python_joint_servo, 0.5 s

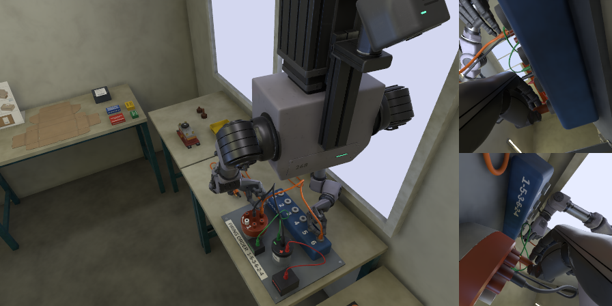R joints -38 -1 2 143 -115 71, -181 -74 968, 99 -8 -8, 8 100 -1, 8, tips 15 35 124, 21 58 126, 5 58 125, -11 40 66, -27 38 60. L joints -52 -1 58 -51 84 -73, 2 109 929, 96 -24 -15, 21 96 -15, 8, tips 10 -35 125, 21 -58 126, 5 -58 126, -12 -43 56, -28 -40 51. Torso joints 759. Base. Camera 624 -407 1983, -74 20 -64, 31 95 -6
right.servo_j([-0.661, -0.014, 0.039, 2.497, -2.008, 1.247])
right.gripper.move(0.008)
right.move_thumb(0.015, 0.035, 0.124)
right.move_index(0.021, 0.058, 0.126)
right.move_middle(0.005, 0.058, 0.125)
right.move_ring(-0.011, 0.040, 0.066)
right.move_little(-0.027, 0.038, 0.060)
left.servo_j([-0.901, -0.011, 1.005, -0.893, 1.469, -1.276])
left.gripper.move(0.008)
left.move_thumb(0.010, -0.035, 0.125)
left.move_index(0.021, -0.058, 0.126)
left.move_middle(0.005, -0.058, 0.126)
left.move_ring(-0.012, -0.043, 0.056)
left.move_little(-0.028, -0.040, 0.051)
torso.move(0.759)
base.move(0.000, 0.000, 0.000)

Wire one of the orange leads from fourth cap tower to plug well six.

right.servo_j([-0.683, -0.012, 0.102, 2.509, -1.976, 1.276])
right.gripper.move(0.000)
right.move_thumb(0.015, 0.043, 0.124)
right.move_index(0.021, 0.053, 0.125)
right.move_middle(0.005, 0.050, 0.125)
right.move_ring(-0.012, 0.041, 0.065)
left.servo_j([-0.896, -0.012, 0.989, -0.896, 1.451, -1.283])
left.gripper.move(0.000)
left.move_thumb(0.022, -0.085, 0.094)
left.move_index(0.019, -0.031, 0.113)
left.move_middle(0.005, -0.032, 0.110)
left.move_ring(-0.012, -0.042, 0.056)
left.move_little(-0.028, -0.041, 0.050)
torso.move(0.758)
